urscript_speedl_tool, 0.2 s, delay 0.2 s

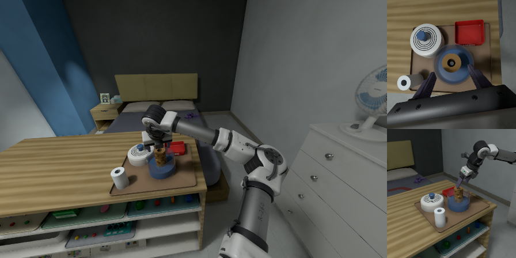R -161 374 477, -16 88 44, 94 0 34, 76. Camera 556, 0 50 86, 100 0 0

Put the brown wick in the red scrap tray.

speedl(in_tool([-0.001, 0.003, 0.136, 0.00, 0.00, 0.00]), a=5)
rq_move(78)
